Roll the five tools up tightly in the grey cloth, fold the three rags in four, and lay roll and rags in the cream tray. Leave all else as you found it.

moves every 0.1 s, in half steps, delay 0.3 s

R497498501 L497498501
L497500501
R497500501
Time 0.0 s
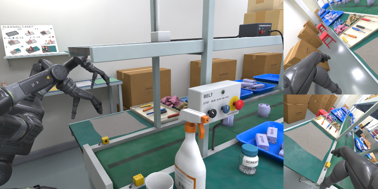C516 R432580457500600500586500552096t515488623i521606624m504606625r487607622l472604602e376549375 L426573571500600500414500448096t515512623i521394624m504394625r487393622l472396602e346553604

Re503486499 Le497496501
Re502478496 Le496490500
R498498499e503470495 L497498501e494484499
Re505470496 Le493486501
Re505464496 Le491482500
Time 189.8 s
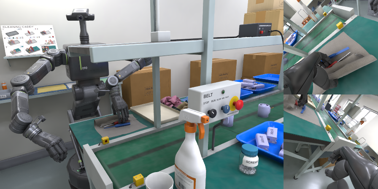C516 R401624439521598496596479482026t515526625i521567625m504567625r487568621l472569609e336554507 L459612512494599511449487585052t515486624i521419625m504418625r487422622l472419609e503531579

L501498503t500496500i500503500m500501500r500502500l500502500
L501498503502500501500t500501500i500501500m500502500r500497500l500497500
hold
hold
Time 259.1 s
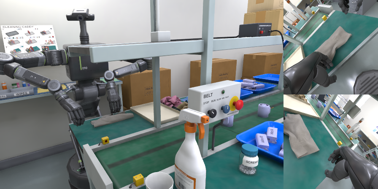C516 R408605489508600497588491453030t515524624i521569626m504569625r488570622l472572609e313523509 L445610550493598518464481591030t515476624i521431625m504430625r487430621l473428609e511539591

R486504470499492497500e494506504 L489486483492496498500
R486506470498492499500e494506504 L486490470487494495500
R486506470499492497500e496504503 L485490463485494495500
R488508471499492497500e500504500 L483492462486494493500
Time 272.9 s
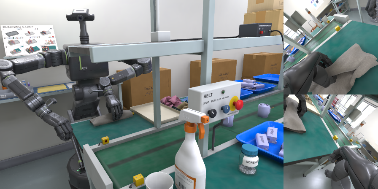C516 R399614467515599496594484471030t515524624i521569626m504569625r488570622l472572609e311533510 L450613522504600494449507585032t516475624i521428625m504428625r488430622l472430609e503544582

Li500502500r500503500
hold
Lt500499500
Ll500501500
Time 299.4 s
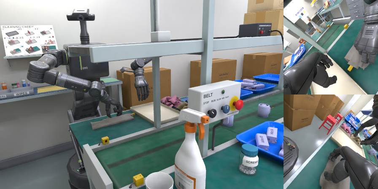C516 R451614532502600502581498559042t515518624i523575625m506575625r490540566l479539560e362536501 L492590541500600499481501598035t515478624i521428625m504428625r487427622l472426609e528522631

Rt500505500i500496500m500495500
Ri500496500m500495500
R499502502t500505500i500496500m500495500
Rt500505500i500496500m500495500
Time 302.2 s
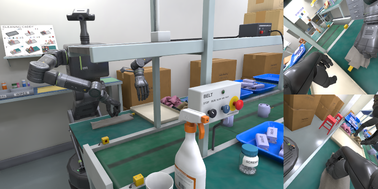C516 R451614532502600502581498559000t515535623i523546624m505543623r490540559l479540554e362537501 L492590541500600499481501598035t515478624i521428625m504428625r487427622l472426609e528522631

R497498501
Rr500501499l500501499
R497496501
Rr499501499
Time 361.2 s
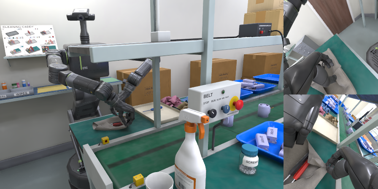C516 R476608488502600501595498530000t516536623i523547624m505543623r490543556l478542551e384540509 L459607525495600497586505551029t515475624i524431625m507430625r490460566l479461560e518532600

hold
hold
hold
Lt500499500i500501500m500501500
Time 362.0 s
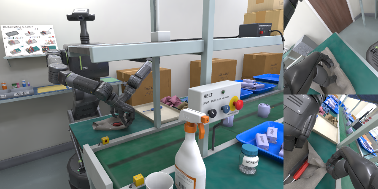C516 R476608488502600501595498530000t516536623i523547624m505543623r490543556l478542551e384540509 L459610525495600497586506551027t515474624i524432625m507432625r490460566l479461560e518534599

Lt500496500i500505500m500505500
Lt500496500i500505500m500505500
Lt501495500i500506500m500505500
Lt501495500i499506500m500504500
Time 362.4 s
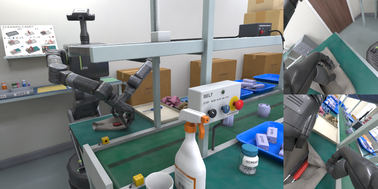C516 R476608488502600501595498530000t516536623i523547624m505543623r490543556l478542551e384540509 L459610525495600497586506551016t514469624i524438626m507439625r490460566l479461560e518534599

Lt501495500
Lt501494498i499504499m499503499r500500499
Lt502487496i499507498m499506498r500500497l500500498
Lt502486495i499508497m499507497l501500497
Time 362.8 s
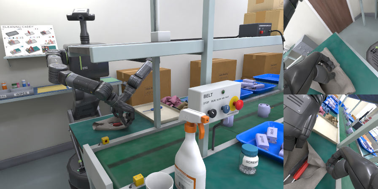C516 R476608488502600501595498530000t516536623i523547624m505543623r490543556l478542551e384540509 L459610525495600497586506551006t514465625i524443626m507444625r490460566l479461560e518534599

Lt502490497m500505498r500500497
Lt501496498i499504498m500502499r500500497l501499497
Lt501500500i499502499m500500501r500500497
Li499501500r500500497l500500498
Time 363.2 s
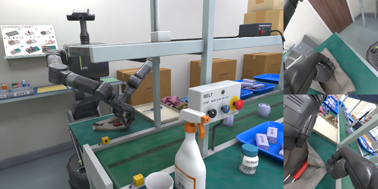C516 R476608488502600501595498530000t516536623i523547624m505543623r490543556l478542551e385540509 L459610525495600497586506551000t514456622i524447625m506449623r490460563l479461557e518534599

Lt501501501r500500497l500500498
Lt500501501r500499498
L499498502t500502501i501500500m500499500l500499499
Lt500502501r500499500l500499500
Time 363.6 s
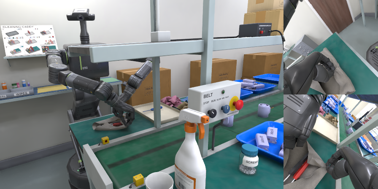C516 R476608488502600501595498530000t516536623i523547624m505543623r490543556l478542551e385540509 L459610525495600497586506552000t515456622i523448625m506448625r490460560l479460554e518534599

L497498501t500503501r500500502l500500502
Lr500500503
Li500499500l500501503
Lt500503501i500499501r500500503
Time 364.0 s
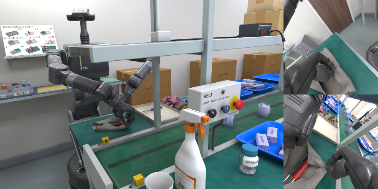C516 R476608488502600501595498530000t516536623i523547624m505543623r490543556l478542551e385540509 L459610525495600497586505552000t515458623i524448625m506447625r490459559l479460554e518534599

Ll501500502
Lr500500502
L499498502l500500501
Lr500500501
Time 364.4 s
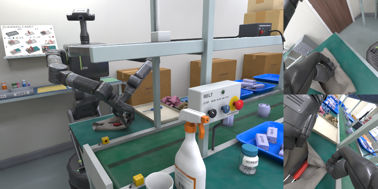C516 R476608488502600501595498530000t516536623i523547624m505543623r490543556l478542551e384540509 L459610525495600497586505552000t514460624i524446626m506447625r490459563l479460557e518534599

Ll500501501
L497496501
L497492501
L497488501
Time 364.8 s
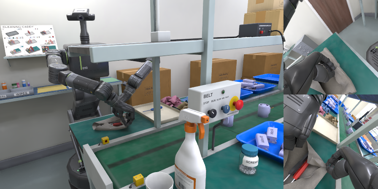C516 R476608488502600501595498530000t516536623i523547624m505543623r490543556l478542551e384540509 L459610525495600497586505551000t514461624i524446626m506447625r491459564l478461558e518534599

L497482501
L496476500i500498500m501498501r500500502l500500501
L496474500m501497501
L496476500
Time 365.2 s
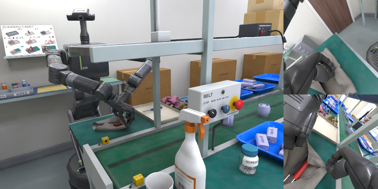C516 R476608488502600501595498530000t516536623i523547624m505543623r490543556l478542551e384540509 L459608525495600497586505551000t515461624i524447626m506447625r491459564l479461558e518533600

L497482501m500499500
L497486501
hold
hold
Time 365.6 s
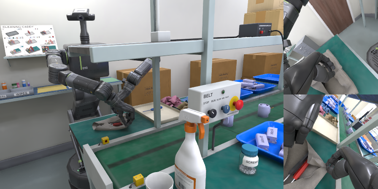C516 R476608488502600501595498530000t516536623i523547624m505543623r490543556l478542551e384540509 L459604525495600497586506552002t515461624i524445626m507444625r491459566l479461559e518531600

hold
R498492504
R497488505
R495482506
R494478508
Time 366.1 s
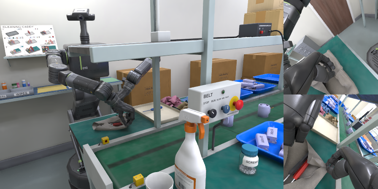C516 R476608488502600501595498530000t516536623i523547624m505543623r490543556l478542551e384540509 L459603525495600497586505552002t515461624i524445626m506445625r491459566l479461559e518530600

R494474508
R493474510
R493476510
R492476512
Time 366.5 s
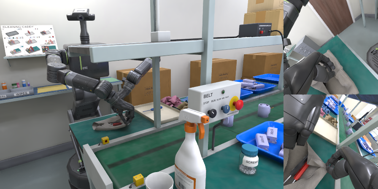C516 R475605489502600501595498530000t516536623i523547624m505543623r490543556l478542551e382538507 L459603525495600497586505552002t515461624i524445626m506445625r491459566l479461559e518530600

R494478512
R494478512
R494478512
R493478514
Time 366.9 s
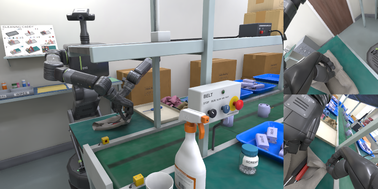C516 R474601491502600501595498530000t516536623i523547624m505543623r490543556l478542551e379535505 L459603525495600497586505552002t515461624i524445626m506445625r491459566l479461559e518530600

R493480514
R491480513
R491478513
R492478516
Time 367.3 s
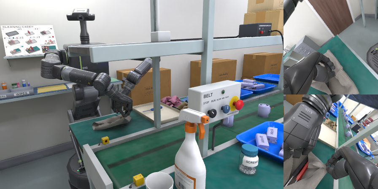C516 R473597493502600501595498530000t516536623i523547624m505543623r490543556l478542551e377532504 L459603525495600497586505552002t515461624i524445626m506445625r491459566l479461559e518530600

R494482512
R494488508
R495492504
hold
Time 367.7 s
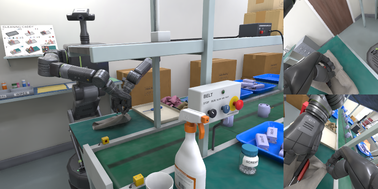C516 R472593496502600501595498530000t516536623i523547624m505543623r490543556l478542551e374529503 L459603525495600497586505552002t515461624i524445626m506445625r491459566l479461559e518530600

hold
hold
hold
hold
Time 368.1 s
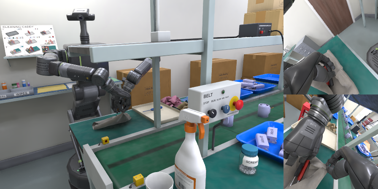C516 R471592497502600501595498530000t516536623i523547624m505543623r490543556l478542551e374529503 L459603525495600497586505552002t515461624i524445626m506445625r491459566l479461559e518530600

R498498504 L497498501496498498500t500504500i500497500m500497500
R496496507e503490499 L495500502493496496500t500509500i500491500m500491500
R495494509e498488499 L493502505490494493500t500514500i500486500m500486500e501478498
R494492508 L493502505488492492500t500517500i500483500m500483500e498470495
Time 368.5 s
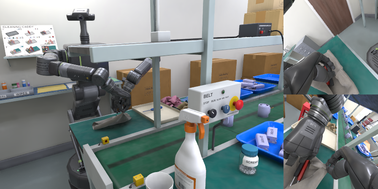C516 R471592497502600501595498530000t516536623i523547624m505543623r490543556l478542551e374529503 L459603525495600497585505552002t515461624i524445626m506445625r491459566l479461559e518530600

R493492510 L490504506488492492500
R492492512 L490504506488492492500
R494492512 L490504506487492491500e494474490
R495492511 L490504506487492491500e495484493
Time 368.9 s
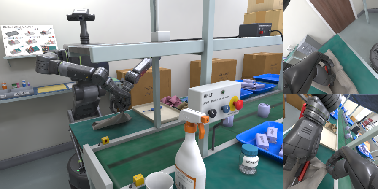C516 R470591498502600501595498530000t516536623i523547624m505543623r490543556l478542551e373526503 L458604525500600490583505555034t515477624i524428626m507428625r491459566l479461559e518525600

R493492510 L489504508488494492500e503506504
R493492510 L489504508488492492500e504524506
R495492511 L489506508488492492500
R496492512 L491504504487492491500
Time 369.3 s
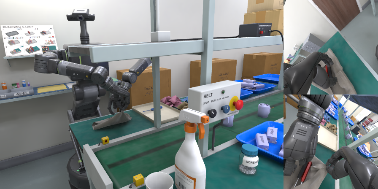C516 R469590500502600501595498530000t516536623i523547624m505543623r490543556l478542551e371525502 L456605526507598482581505559042t514482624i524425626m507424625r491459566l479461559e518521599

R495494511 L492502503488492492500
R495494506 L495500502491494495500
R496494503
hold
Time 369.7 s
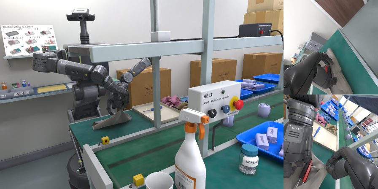C516 R469589502502600501595498530000t516536623i523547624m505543623r490543556l478542551e370524502 L455607527514596475578505563042t514482624i524425626m507424625r491459566l479461559e519530602

hold
L497502501
L498506499
L498510499
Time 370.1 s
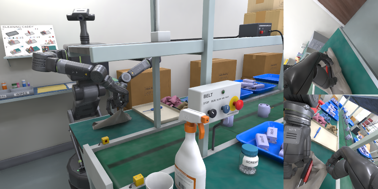C516 R468589502502600501595498530000t516536623i523547624m505543623r490543556l478542551e370524502 L454607527515595473577506564042t514482624i524425626m507424625r491459566l479461559e520532603

L499512497
L502512496
L503510495
L504506493
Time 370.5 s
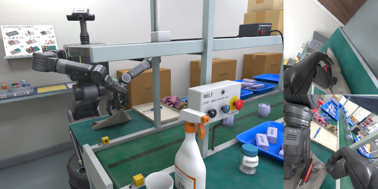C516 R468589502502600501595498530000t516536623i523547624m505543623r490543556l478542551e370524502 L454608526515595473577506564042t514482624i524425626m507424625r491459566l479461559e519533602

L505504489t501500500
R499500502 L509504487i500499500
L510504485
L507504486i500498500
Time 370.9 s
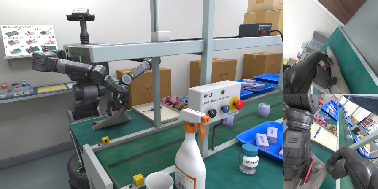C516 R468588502502600501595498530000t516536623i523547624m505543623r490543556l478542551e370524502 L455610525515595472577507564042t514482624i524426625m507424625r491459566l479461559e519533601

L507504486t501500501
L507502486
L509496487498500499500
L505496491t499500500i500501500
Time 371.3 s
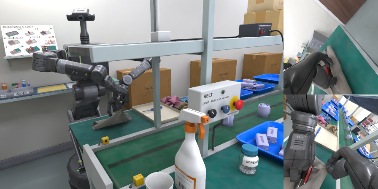C516 R468589503502600501595498530000t516536623i523547624m505543623r490543556l478542551e370524502 L457610522515595473577506564042t515482624i524425625m507424625r491459566l479461559e518532599

L504496493
Lt499500499
hold
hold
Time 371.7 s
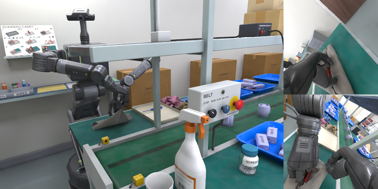C516 R468589503502600501595498530000t516536623i523547624m505543623r490543556l478542551e370524502 L458610519515595472577506564042t515482625i524424625m507424625r491459566l479461559e517531598

hold
hold
hold
L499500502
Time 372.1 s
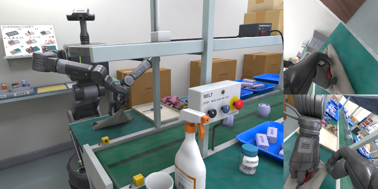C516 R468589502502600501595498530000t516536623i523547624m505543623r490543556l478542551e370524502 L459610518516595472577506564042t515482624i524425625m507424625r491459566l479461559e517531598

hold
hold
hold
R500502496
R504510488
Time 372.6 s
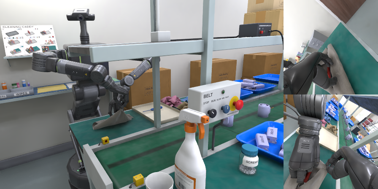C516 R468589503502600501595498530000t516536623i523547624m505543623r490543556l478542551e370524502 L459610519515595472577506564042t515482624i524425625m507424625r491459566l479461559e517531598

R510518480 L499498502
R513524475
R516526472
R514528473
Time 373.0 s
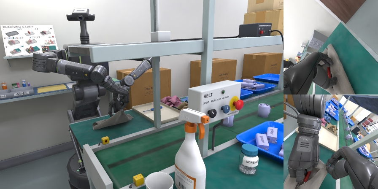C516 R469590501502600501595498530000t516536623i523547624m505543623r490543556l478542551e371526502 L459610519516595472577506564042t515482624i524425625m507424625r491459566l479461559e517531598

R514528473
R511530474 Li500499500
R512530477
R509532478
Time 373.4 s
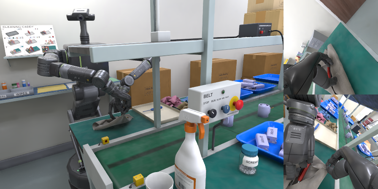C516 R472596495502600501595498530000t516536623i523547624m505543623r490543556l478542551e376532504 L459610519516595472577506564042t515482624i524425625m507424625r491459566l479461559e517531598

R507536481 Li500501500
R506536483 Li500501500
R508536484
R507536486
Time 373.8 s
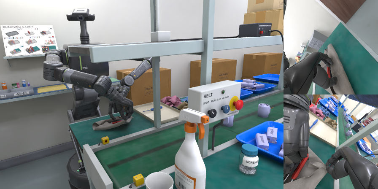C516 R474603490502600501595498530000t516536623i523547624m505543623r490543556l478542551e382538507 L459610519516595472577506564042t515482624i524424625m507424625r491459566l479461559e517531598

R506530488
R503522490
hold
R498502499
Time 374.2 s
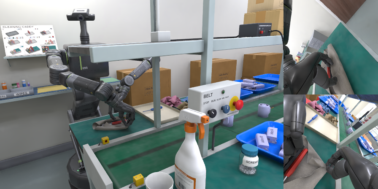C516 R476611487502600501595498530000t516536623i523547624m505543623r490543556l478542551e387544511 L459610519516595472577506564042t515482624i524425625m507424625r491459566l479461559e517531598

hold
hold
hold
L500498500
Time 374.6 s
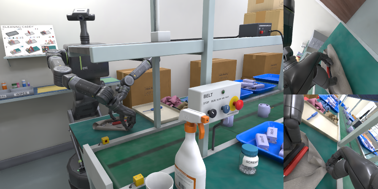C516 R477613486502600501595498530000t516536623i523547624m505543623r490543556l478542551e389545512 L459610519516595472577506564042t515482624i524425625m507424625r491459566l479461559e517531598

L500498496
L502498492
L503496490e493486487
L505496489
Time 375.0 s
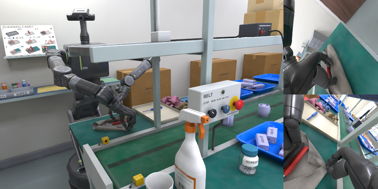C516 R477613486502600501595498530000t516536623i523547624m505543623r490543556l478542551e389545512 L459610518516595472577506564042t515482624i524425625m507424625r491459566l479461559e517531598

L505496489
L504498493
L501498494
Lt500500501
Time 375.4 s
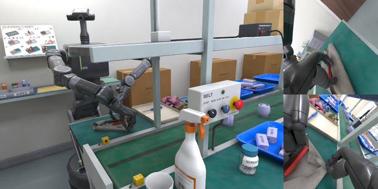C516 R477613486502600501595498530000t516536623i523547624m505543623r490543556l478542551e389545512 L460610516516595472577506564042t515482624i524425625m507424625r491459566l479461559e516528596

hold
L499498502t501500501
hold
hold
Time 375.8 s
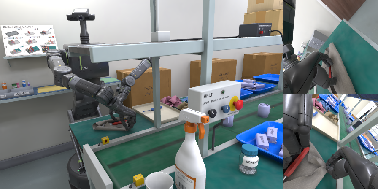C516 R477613486502600501595498530000t516536623i523547624m505543623r490543556l478542551e389545512 L460610515516595472577506564042t514481625i524425625m507424625r491459566l479461559e516528595

L499498502t501501500
Rt500507498i499499500m501502500r500499502l500499501 L499496502
R497496501t500498500i501511501m501515502r500499503l501498505 L499492502
R497494501t499491501i501517502m501521502r500498508 L497488501
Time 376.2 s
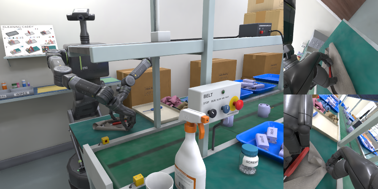C516 R477613486502600501595498530000t516536623i523547624m505543623r490543556l478542551e389545512 L460610515516595472577506564041t515481625i524425625m507424625r491459566l479461559e516527596

Rt499489502i501519500m500520501r500498507l501499506 L497486501
R499494502i500513500 L497486501
Rm500505500r500499503l500499502 L500488500
Rt500499500i500501500r500500502l500500502 L499492502
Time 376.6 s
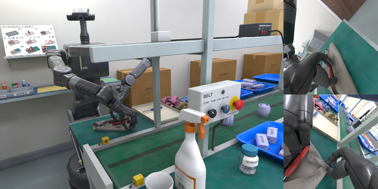C516 R477613486502600501595498530018t515529624i524562626m506562625r490541563l479540556e389545512 L460608515515595472577506564042t515482625i524425625m507424625r491459566l479461559e516526596

hold
hold
L497498501
R496496503
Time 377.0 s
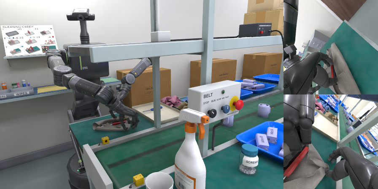C516 R477612486502600501595498530026t515526625i524567625m506567625r490540566l478539560e389545512 L461607515516595472577506564042t515482625i524425625m507424625r491459566l479461559e516525596

hold
hold
hold
R496488503t500498500i500502500m500502500 L504488502t500496499i500502500m500503500
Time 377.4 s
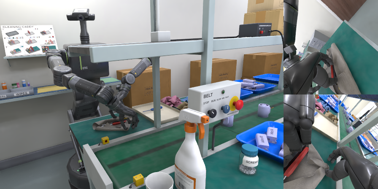C516 R477612486502600501595498530026t515526624i524567625m506567625r490540566l478539560e389545512 L461607515516595472577506564042t515482625i524425625m507424625r491459566l479461559e516525596

R493476501e490480488 L509478505t500494499i500505500m500505500
R486460502500502500500 L518466505500498500500m500505500
R477456502500504500500 L522464505502496501500t500499500i500501500m500501500
R473462504500510500500 L522468500503488504500t500494499i500502499m500503499r500500499l500500499
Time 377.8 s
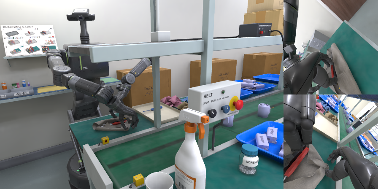C516 R477610486502600501595498530028t515525624i524569625m506569625r490540566l478539560e387543511 L462605515516595472577506564037t516479624i524427625m506427625r491459566l479461559e517523597

R471474503500518500500 L518480500507480508500t499501500i500499500m500501500r500501500l501500500
R469482504500522500500 L517488497509474509500t500495499i500503499m500503499r500500499l500500499
R467484503502524501500 L518490496509474509500t500501501i500500501m500500501r499500500l500500501
R464484504502524501500 L518492496507474508500t500498500m500501500
